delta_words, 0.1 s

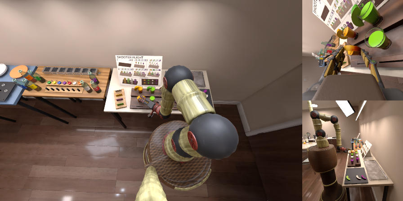R -63 925 456, -59 50 63, 63 78 -3, 60. Camera 1035, 0 90 44, 100 0 0

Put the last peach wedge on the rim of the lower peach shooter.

R left 1 down 3 ccw 1 tipright 1 close 1
